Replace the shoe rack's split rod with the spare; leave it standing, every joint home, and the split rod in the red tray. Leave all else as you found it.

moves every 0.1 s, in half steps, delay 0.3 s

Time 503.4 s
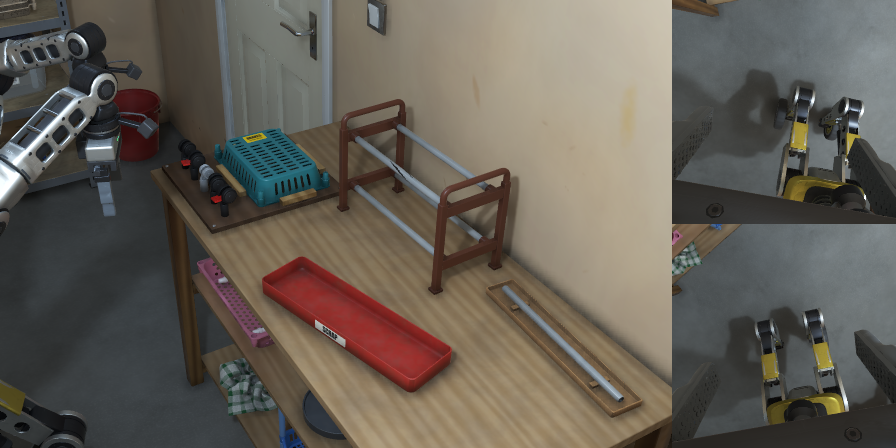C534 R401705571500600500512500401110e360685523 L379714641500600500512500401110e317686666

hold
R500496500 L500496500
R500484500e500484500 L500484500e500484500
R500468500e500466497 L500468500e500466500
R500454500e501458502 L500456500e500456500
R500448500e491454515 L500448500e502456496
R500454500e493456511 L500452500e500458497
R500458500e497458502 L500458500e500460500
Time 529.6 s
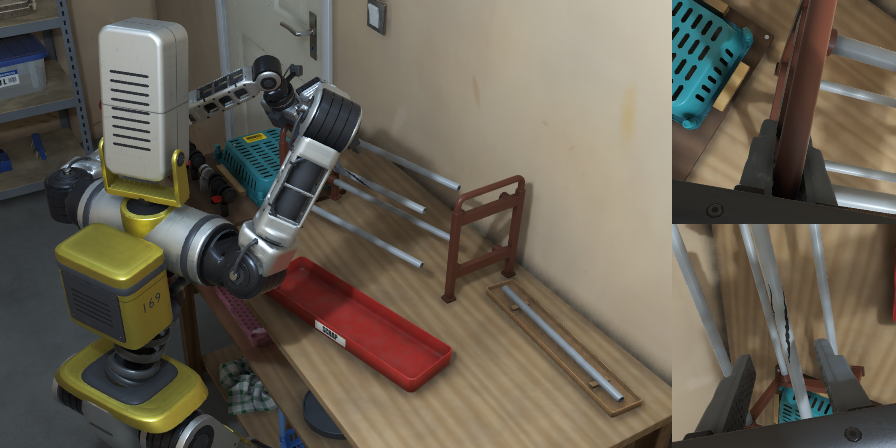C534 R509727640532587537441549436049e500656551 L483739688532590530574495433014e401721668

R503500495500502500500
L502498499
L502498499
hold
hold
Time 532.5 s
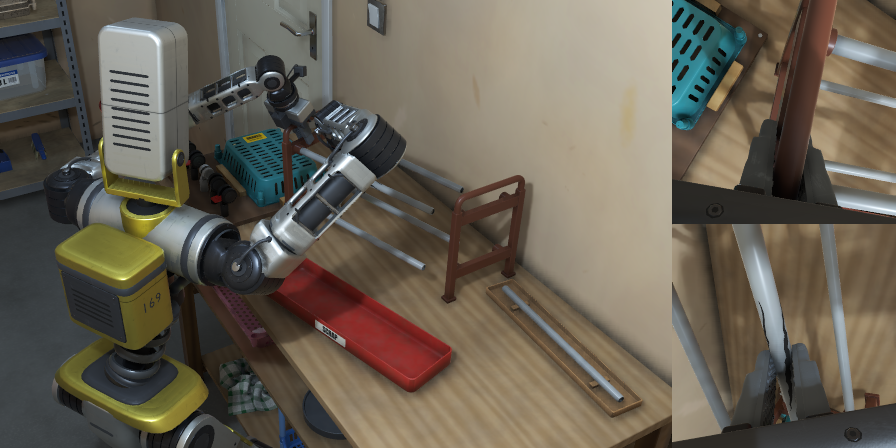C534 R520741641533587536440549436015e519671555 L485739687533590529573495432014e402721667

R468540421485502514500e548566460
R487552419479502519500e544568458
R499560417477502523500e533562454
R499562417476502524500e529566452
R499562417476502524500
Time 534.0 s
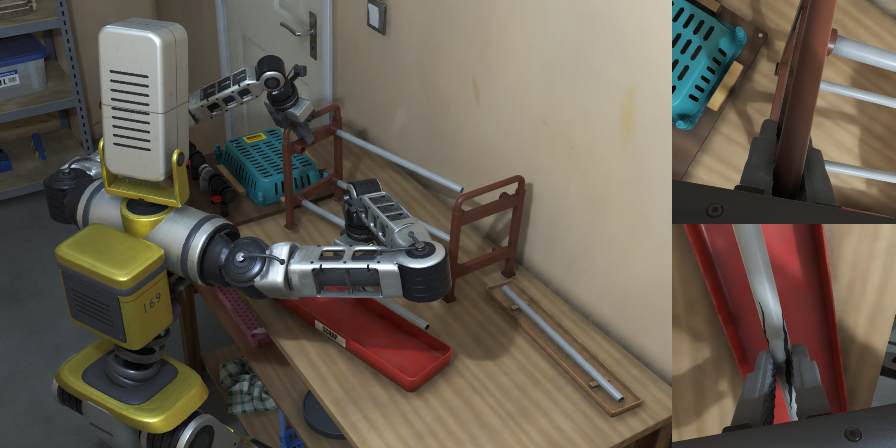C534 R514771589496600497429495429015e537709522 L485739687533590529574495432014e402721667

R500528500e502514503
R500554500e505524506
R500574500e506526511
R500582500e505528516
R500576500e505528516
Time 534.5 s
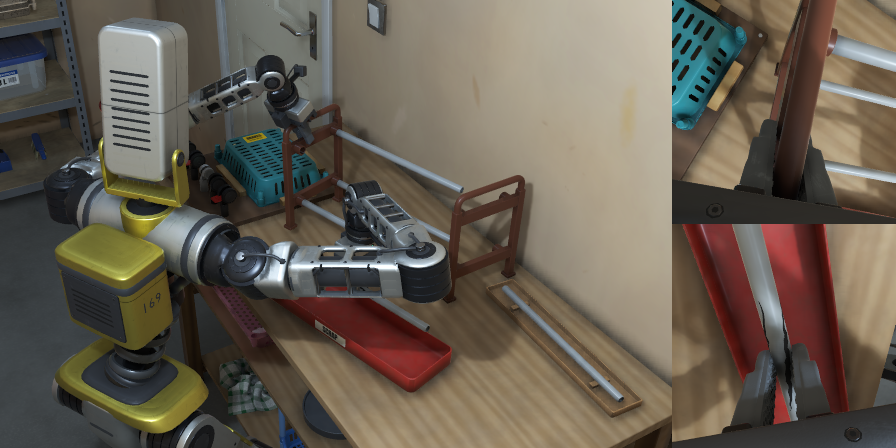C534 R514773589497600497429495429015e538711522 L485739687533590529574495432014e402721667

R500562500
R500546500
R500532500500500500511
R500516500
hold
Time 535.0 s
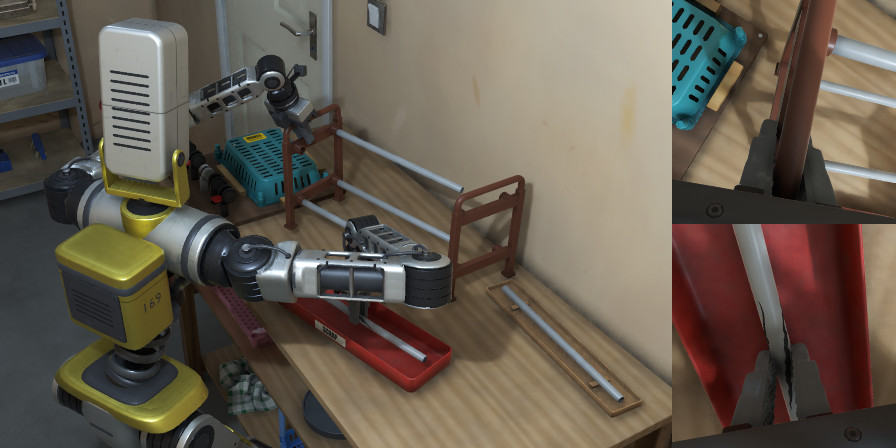C534 R514793589496600496429495429015e539717526 L485739687533590529573495432014e402721667

hold
hold
hold
hold
hold
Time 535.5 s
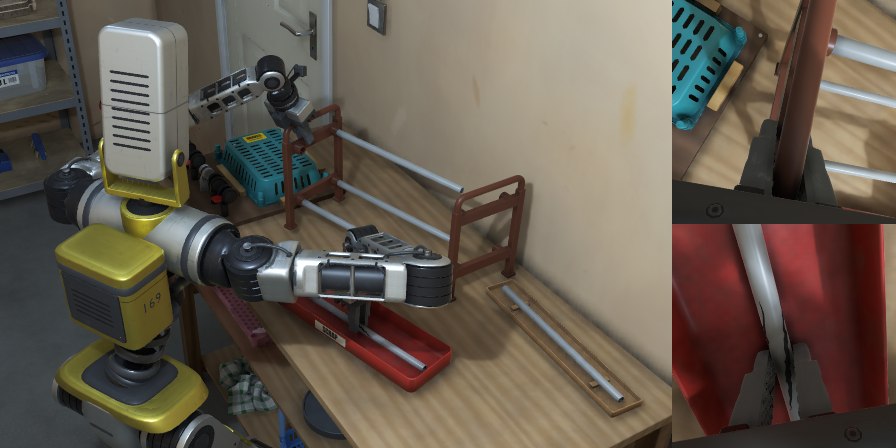C534 R514799589496600496429495429017e540718527 L485739687533590529573495432014e402721667

hold
hold
R504466502500500500507
R514432505500500500510
R533416510
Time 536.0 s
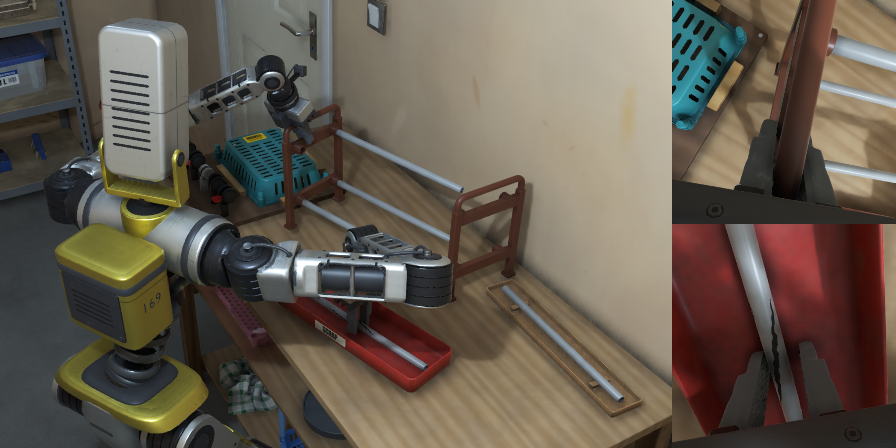C534 R514799589496600496429495429026e540718527 L485739687533590529574495432014e402721667

R551414513500500500503
R562414518
R566416517500502500504
R573422512
R582428507500502497500e498478504
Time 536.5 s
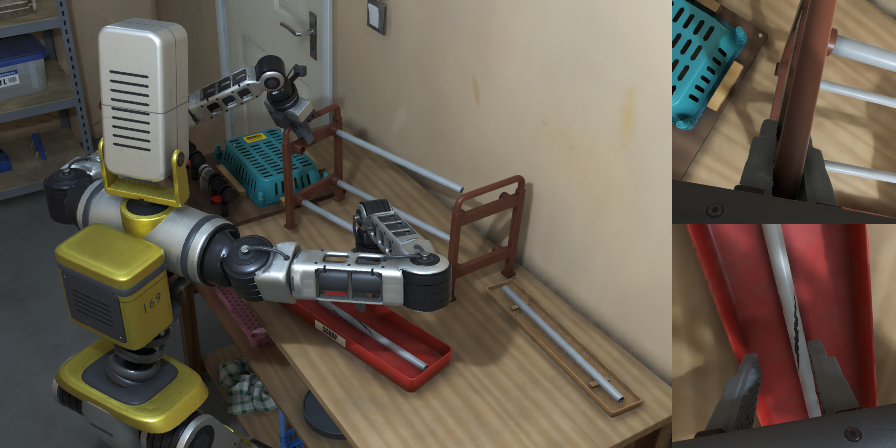C534 R519784590497600497429495429039e539716523 L485739687533590529574495432014e402721667

R588440499503506495500
R595452492504508492500
R602468484505510491500
R607480478507512489500
R607490472506514488500
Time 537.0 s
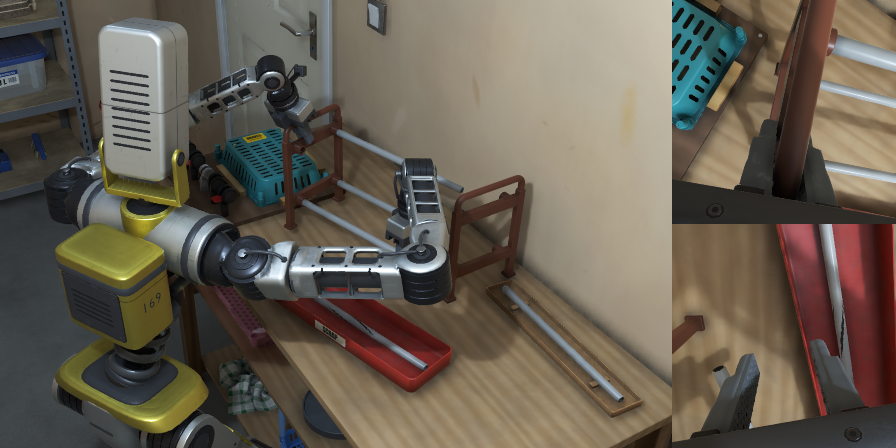C534 R542761593498600498427497431043e538711522 L485739687533590529573495432014e402721667

R608494469507514487500
R608496469507514487500
R608496469507514487500e500494503
R608500469507514487500
R605504472507514487500
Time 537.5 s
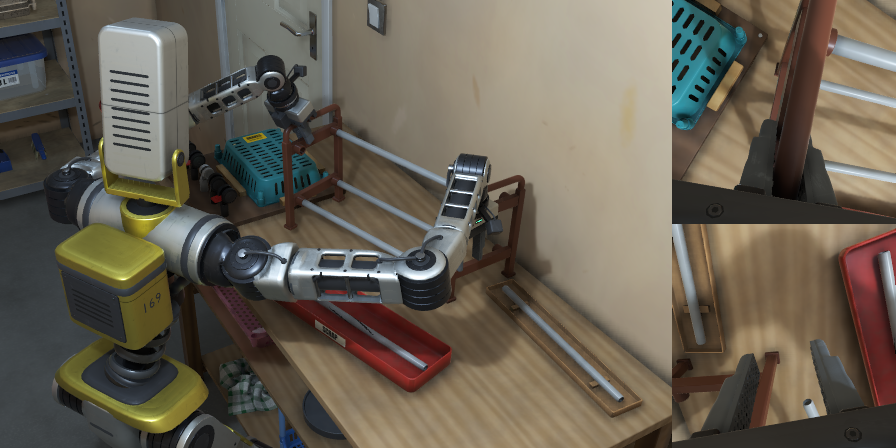C534 R571755587507600504420508440043e538712520 L485739687533590529573495432014e402721667

R596518473507512487500
R586530476506510488500
R571548480505508491500
R555564485504506492500
R537576489502506493500
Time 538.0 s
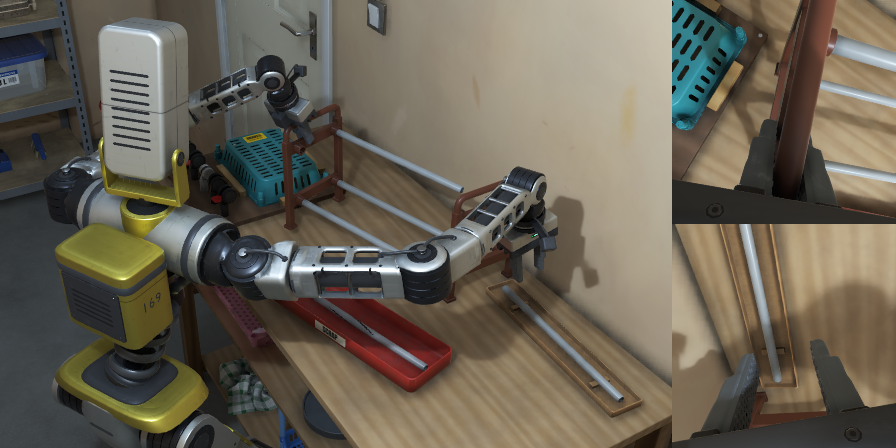C534 R600756579518598510415521452043e538712524 L485739687533590529573495432014e402721667

R522580496
R512570499
R503554500502500499500
R500530500
hold
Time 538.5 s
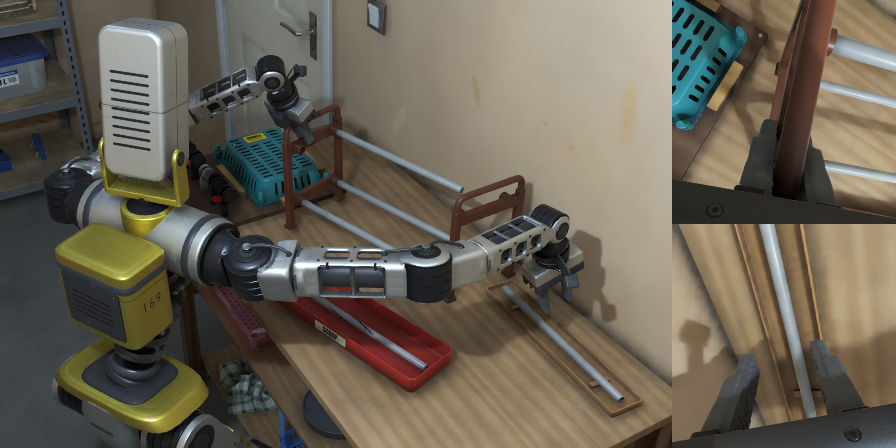C534 R613774575524596512413527458043e540717529 L485739687533590529573495432014e402721667

hold
hold
R505528503500500500491
R512554506500500500484
R516562508
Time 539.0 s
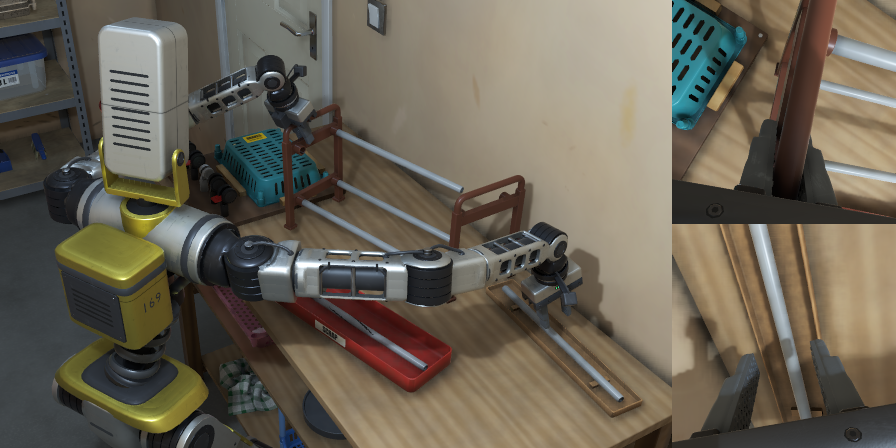C534 R614781575525596512414527458043e540719530 L485739687533590529574495432014e402721667

R516556508500500500497
R512546506
R508532504
R504516502
hold
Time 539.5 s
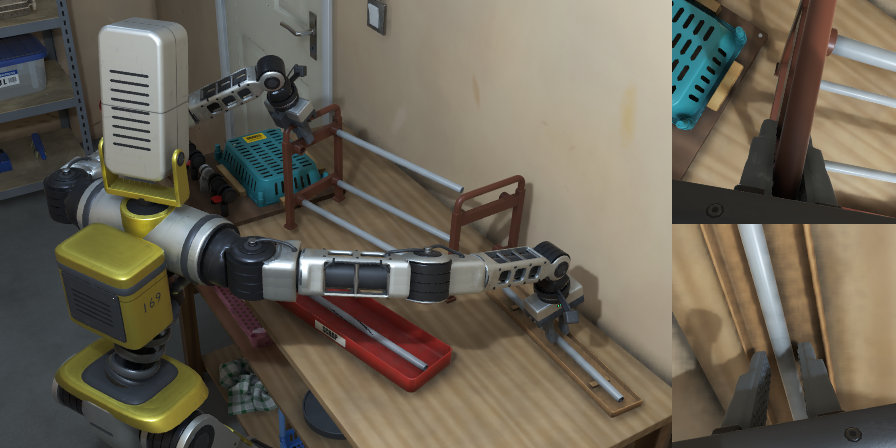C534 R617795577524596512413527458024e541725538 L485739687533590529573495432014e402721667

hold
R500500500500500500476
hold
hold
R500500500
hold
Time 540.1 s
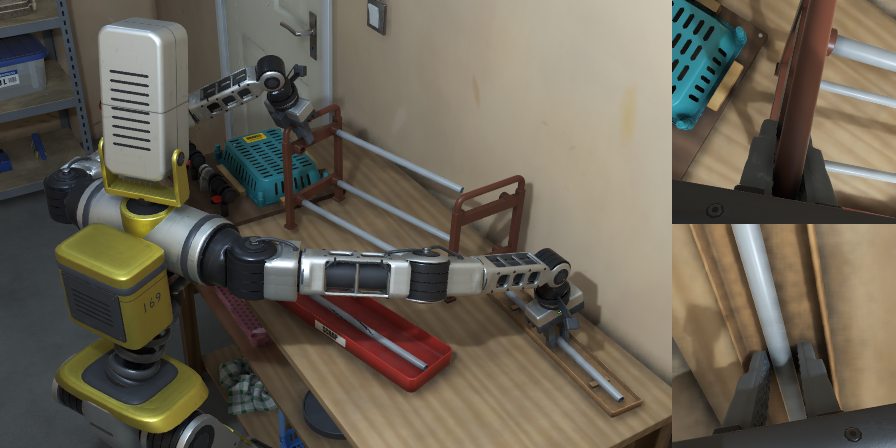C534 R618798577524596512414527458015e541728542 L485739687533590529574495432014e402721667

hold
R499466498
R496432498e503458472
R491408495e497446464
R485400494e495454458
R483396491e492464458
R481396489e493468465
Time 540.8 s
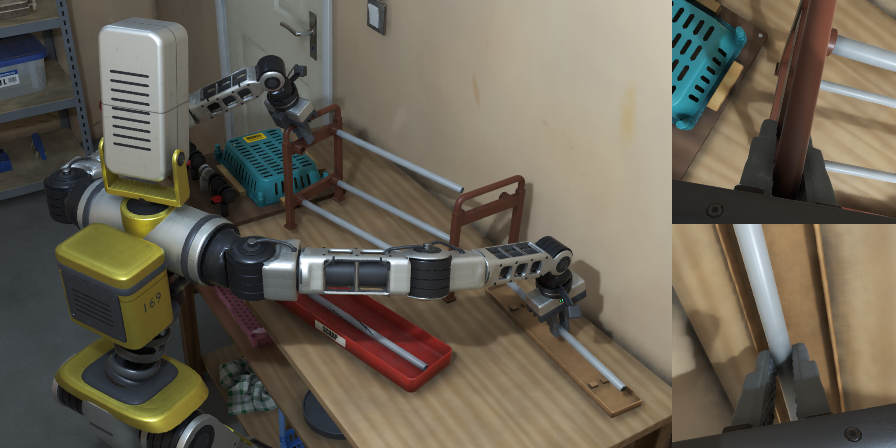C534 R617788577525596512414527458015e541723539 L485739687533590529574495432014e402721667

R480396490e492468473
R481396492
R481396492
R481396492
R479396493
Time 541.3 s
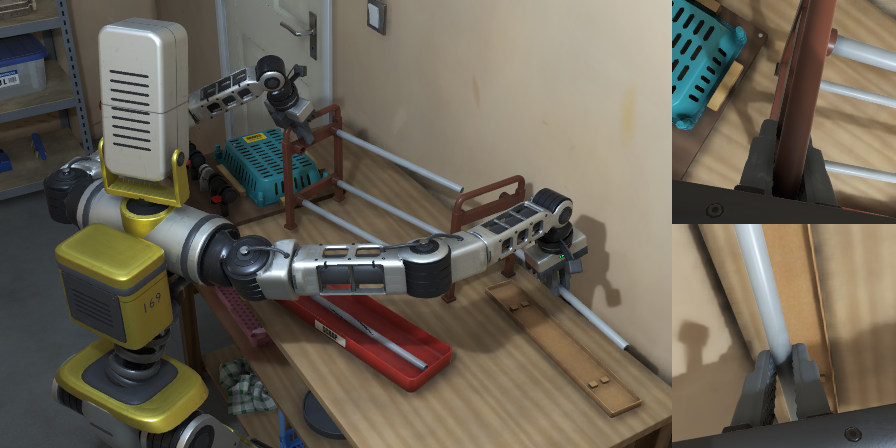C534 R612759575525596512414528458015e539712528 L485739687533590529574495432014e402721667

R478398494
R470408501
R462422510500498500500
R455440520499494498500
R445456530500494500500
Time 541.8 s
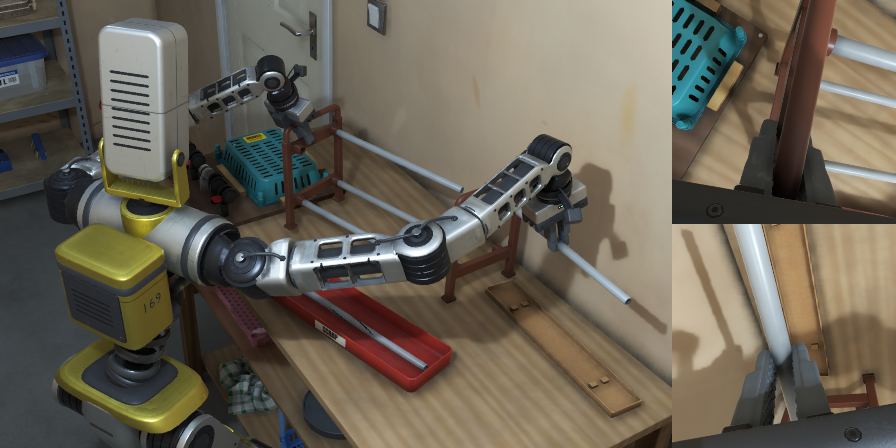C534 R606731573524596512414527458015e538704527 L485739687533590529574495432014e402721667

R434476542500492500500e495492487
R425494551498490501500
R422512556500490503500
R418524561501490502500
R417528562501490502500
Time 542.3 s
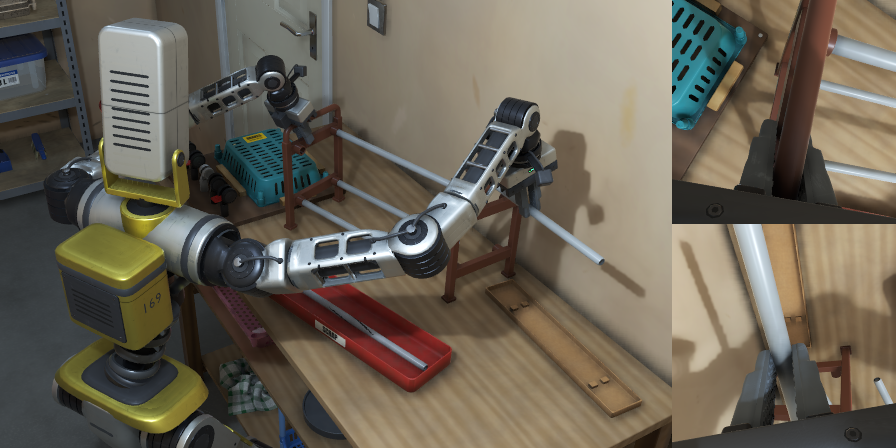C534 R593718579525596513416528454015e536700526 L485739687533590529574495432014e402721667

R416526565501490502500
R416528565501490502500e501492514
R418528564500488500500
R418528564501488502500
R416528565500490503500
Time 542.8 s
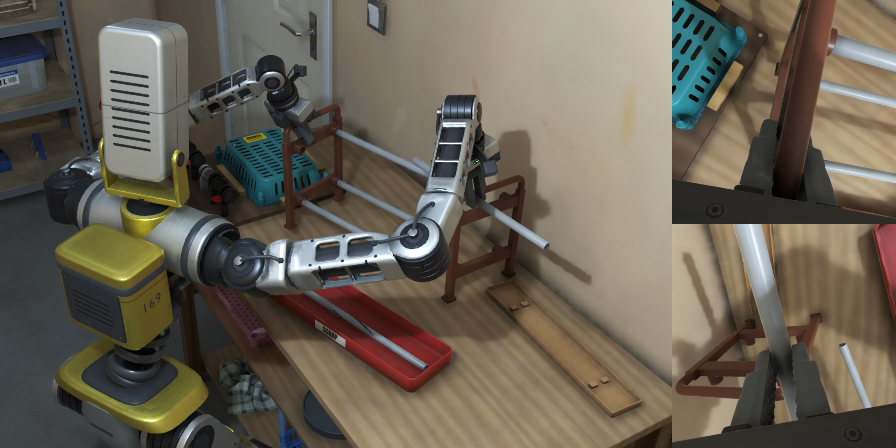C534 R568724597523596515421528445015e536701525 L485739687533590529574495432014e402721667

R417526562500490500500
R417526562500488500500e497480545
R417526562501488502500e495478552
R418526564501490502500e493480556
R418526564501490502500e491482563
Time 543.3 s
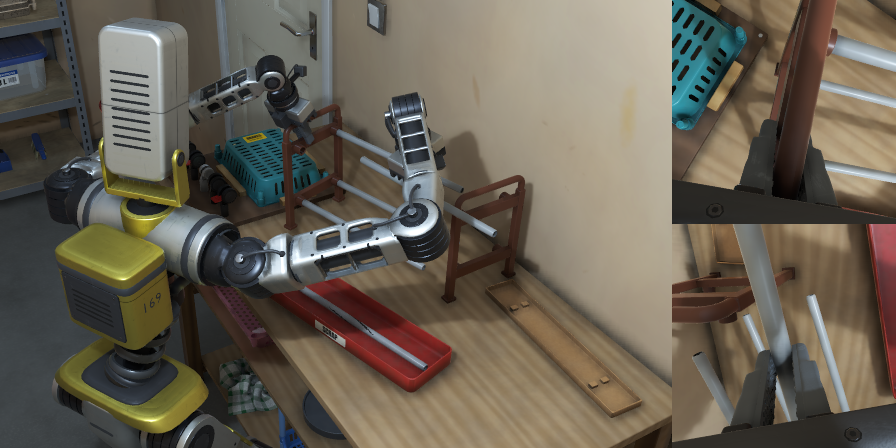C534 R545732615522596517427528437015e537698534 L485739687533590529574495432014e402721667

R424526562500490500500e488486565
R448520561500492500500e487490561
R475514555500494500500
R487506545
R489500534
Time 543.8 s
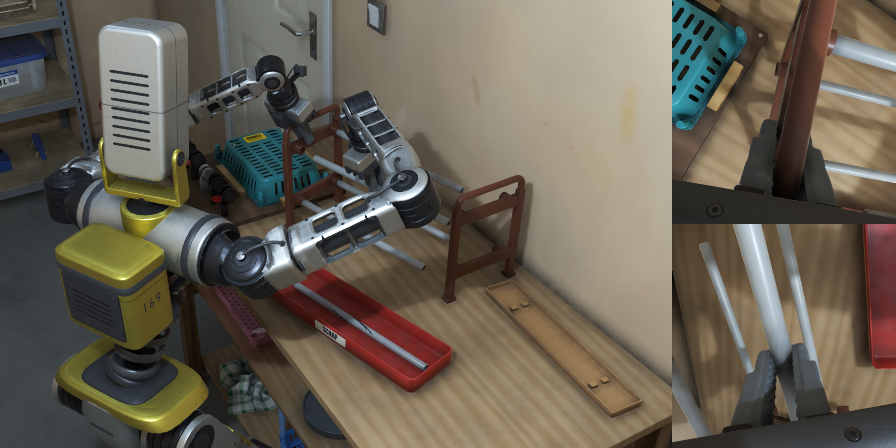C534 R523739632519596519434527430015e534692551 L485739687533590529574495432014e402721667

R492498519
hold
hold
hold
R500500500
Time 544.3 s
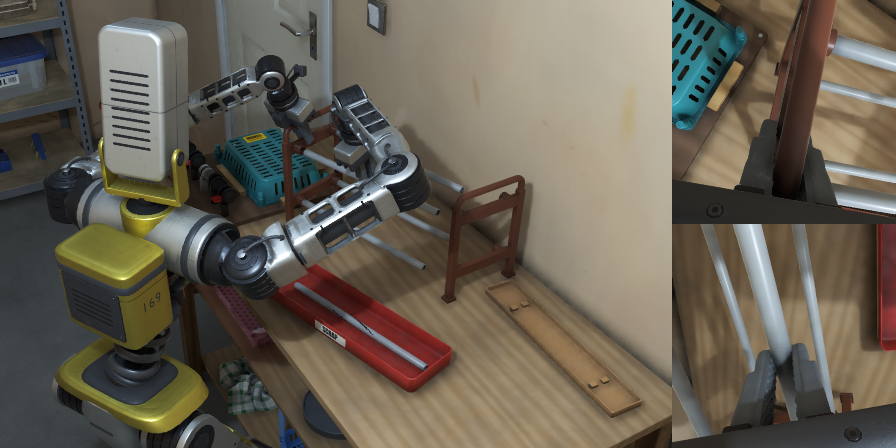C534 R520740641519596519435527429015e531691562 L485739687533590529574495432014e402721667

R498500501 L497498502 B500500499
B500500497
R497500502500498500500 L496500501 B500500495
R497500505 L494500502500498500500 B500500494
R493500508501498502500 L491498505 B500500492
R492498509 L488498507499496498500 B500500490
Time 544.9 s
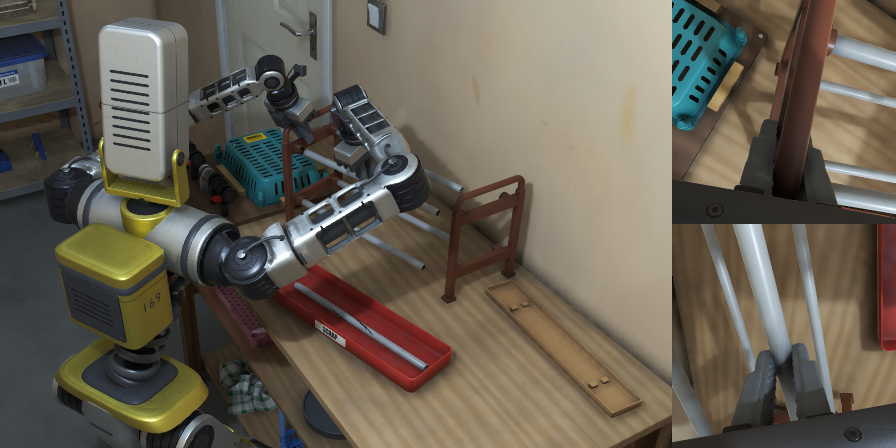C534 R520740641519596519434527430015e531691562 L485739687533590529573495432014e402721667

R491498512500496500500 L486498508 B500500488
R491500515 L485498510500496497500 B500500487
R488502517500496500500 L480500510500496497500 B500500485
R485500519500494500500 L477500513499494498500 B500500483
R483500521500494500500 L475498514499494498500 B500500482
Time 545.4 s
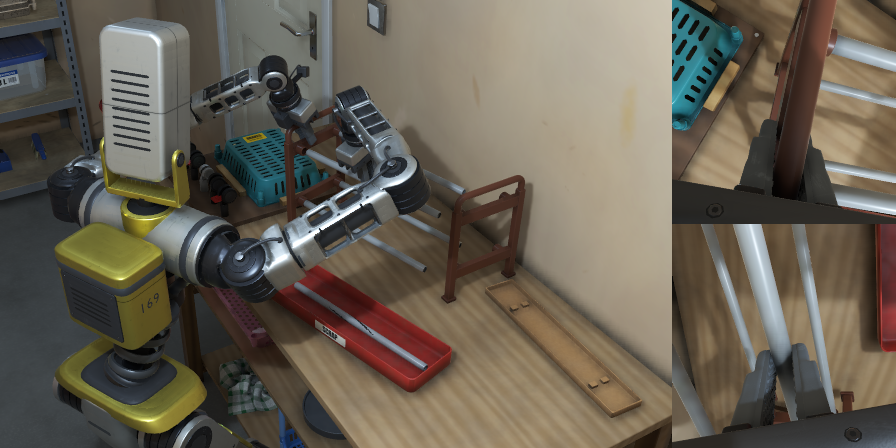C534 R521740640519596520433527430015e530691560 L487739686533590529573495432014e404721669

R481500525500494500500 L472498517500494500500 B500500481
R478498527500492500500 L469498519500494500500 B500500480
R478498527500492500500 L468498520499492498500 B500500479
R478500530502492499500 L465498520499492498500 B500500479
R477500533502492499500 L463500521499492498500 B500500478
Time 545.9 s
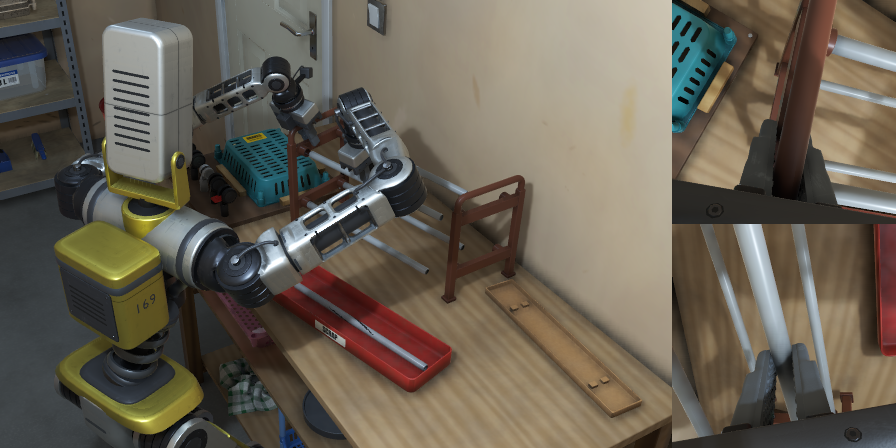C534 R522741638519596519433527431015e528691558 L489739685533590528572495430014e406722671

R476500531500492500500 L462500522499492498500 B500500477
R475500532500492500500 L462498522499490498500 B500500476
R476500534500490500500 L462498522500490500500 B500500476
R474498535500490500500e483494531 L460498524500492500500 B500500477
R474500535500490500500 L458498525499490498500 B500500477
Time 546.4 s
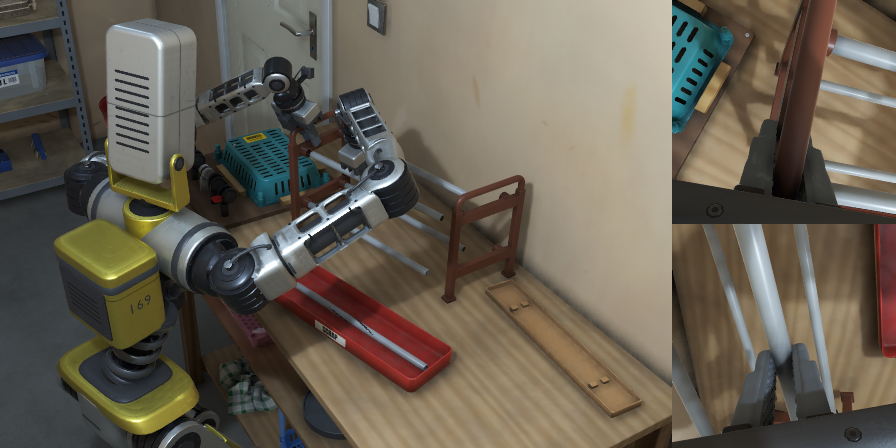C534 R523740637520596519432527432015e525691556 L489739684534590528571495430014e408724675

R473500537502490499500 L458498525499490498500 B500500477
R474500535501492502500 L460500524499492498500 B500500477
R476498534500492500500 L460500524499492498500e460496514 B500500477
R474500535500490500500 L460498524500490500500e461498512 B500500478
R473500534500490500500 L460496524502490499500 B500500479
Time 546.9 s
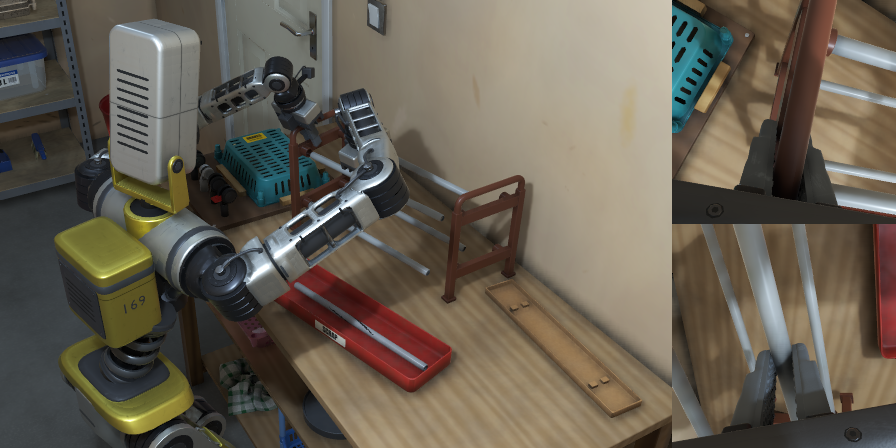C534 R523740637520596519432527431015e520690555 L490739684534590528571495430014e410726679

R476500531500492500500 L462498522499492498500 B500500480
R476498531502492499500 L464500523499492498500 B500500481
R478500530502492499500 L466500521499492498500 B500500482
R479500529500492500500 L466498519500492500500 B500500484
R481500528500492500500 L468498517500492500500 B500500485
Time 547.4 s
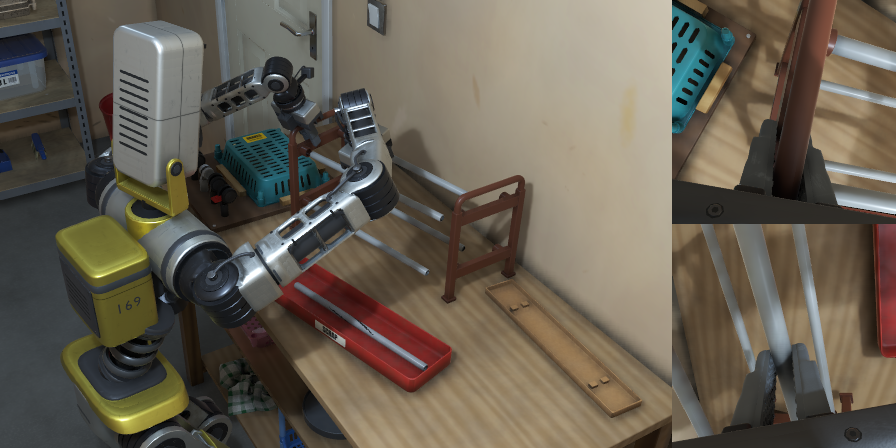C534 R523740638519596519432527431015e516691555 L489739684534590528571495430014e410726682

R481500525500494500500 L471498518499492498500 B500500486
R483498524500494500500 L474498515499494498500 B500500488
R486498521500494500500 L477498513500496497500 B500500490
R486500518500496500500 L480500513500496497500 B500500492
R487500515500496500500 L483500511499496498500 B500500494
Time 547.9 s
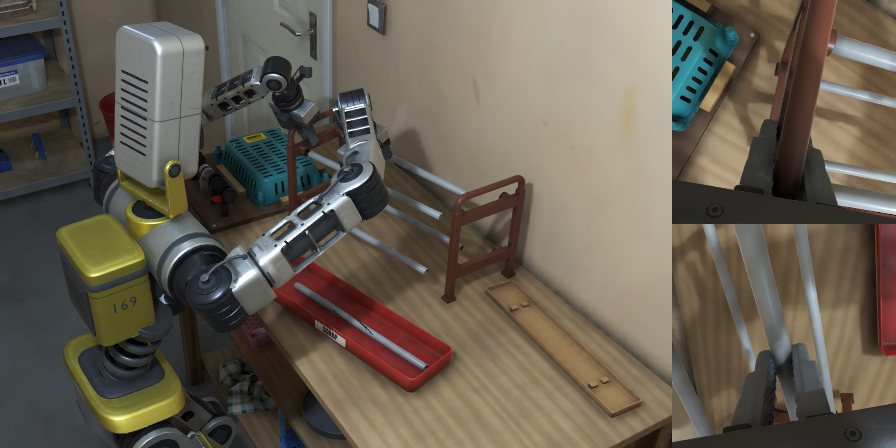C534 R522740639519596519433527431015e512692556 L488739685533590528572495431014e410727684

R490500513 L485498510500496500500 B500500495
R492500509500498500500 L489498506
R495500506500498500500 L491498505499498498500
R497500505500498500500 L492498503
L494498502499498498500
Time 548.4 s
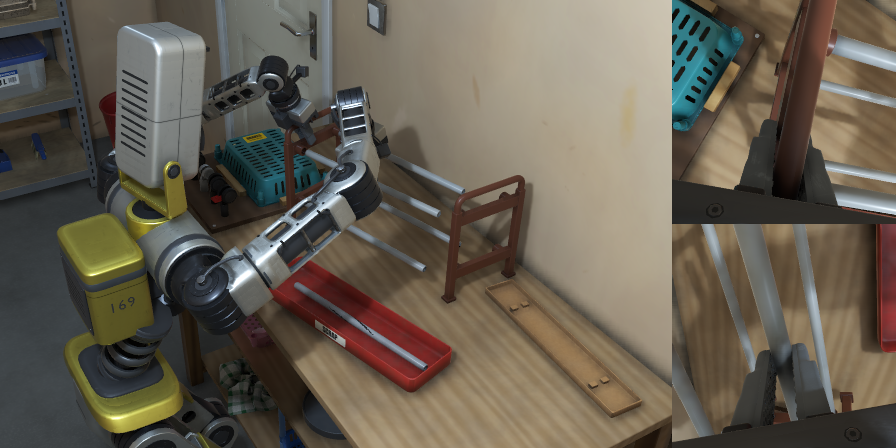C534 R521740640519596519434527430015e509693558 L486739686533590529573495432014e409727686

R498500501
hold
hold
hold
R497498500
